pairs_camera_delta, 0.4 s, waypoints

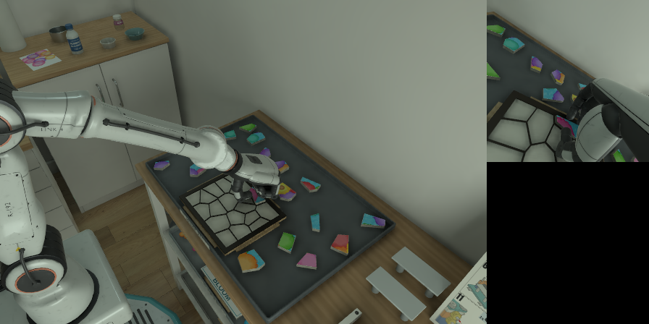R 36 99 1052, 3 74 68, 90 -32 31, 8, tips 25 46 154, 25 88 157, 9 62 103, -14 58 89, -30 55 83. Base. Camera 807, -3 -74 -68

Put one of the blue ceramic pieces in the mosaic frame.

position x=+11 y=-16 z=-22 rotation rx=+0.0 ry=-0.5 rz=-0.5 grip=+22 thumb thumb_x=-3 thumb_y=-16 thumb_z=+6 index index_x=-3 index_y=+16 index_z=+5 middle middle_x=+0 middle_y=+0 middle_z=+3 ring ring_x=+0 ring_y=+0 ring_z=+4 little little_x=+1 little_y=+0 little_z=+1 | base forward=+0 left=+0 turn_left=+0.0
